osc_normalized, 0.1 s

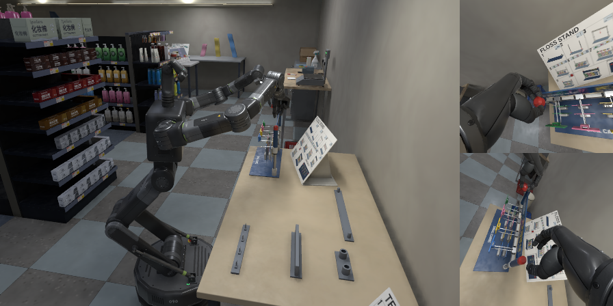R 569 26 364, -3 0 -100, 58 82 -2, 42, tips 15 18 124, 23 75 126, 6 75 126, -10 41 66, -21 39 60. L 609 326 333, -1 -1 -100, -99 -16 1, 16, tips 16 -30 124, 24 -61 125, 6 -62 125, -11 -43 56, -22 -42 51. Base. Camera 219 -1536 827, 6 91 -40, 100 -6 1

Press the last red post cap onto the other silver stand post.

[0.000, 0.000, 0.000, 0.000, 0.000, 0.000, 0.13, 0.000, 0.000, 0.000, 0.000, 0.000, 0.000, 0.000, 0.000, 0.000, 0.000, 0.000, 0.000, 0.000, 0.000, 0.000, 0.084, 0.092, 0.001, 0.002, -0.003, 0.045, 0.96, 0.000, 0.000, 0.000, 0.000, 0.000, 0.000, 0.000, 0.000, 0.000, 0.000, 0.000, 0.000, 0.000, 0.000, 0.000, 0.000, 0.000, 0.000]
